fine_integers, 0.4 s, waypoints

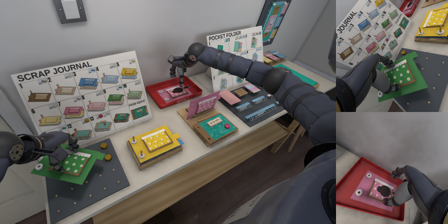R 739 -246 88, 1 0 -100, 100 -10 1, 72, tips 15 3 125, 24 90 126, 7 91 125, -10 41 66, -21 39 60. L 509 300 94, 0 0 -100, -83 56 0, 57, tips 14 -11 125, 24 -81 126, 7 -85 125, -10 -43 56, -22 -41 51. Base. Camera 106 206 598, 61 -39 -69, -50 -86 6
73869,-24611,8772,23219,21050,98,7204,1466,341,12458,2377,9018,12559,668,9071,12525,-964,4051,6566,-2143,3892,5960,50874,30022,9404,14638,-27763,-14,5683,1413,-1119,12452,2447,-8062,12561,706,-8542,12544,-1008,-4330,5559,-2177,-4148,5137,0,0,0

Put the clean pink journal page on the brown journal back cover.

72437,-25817,10105,23450,21446,767,4957,1465,1441,12458,2377,7918,12559,668,7871,12525,-967,4052,6526,-2121,3894,5962,50886,30036,9408,14657,-27773,-46,4285,1680,-4154,11822,2283,-6564,12359,627,-7010,12245,-1022,-4363,5530,-2135,-4145,5141,0,-3,-2
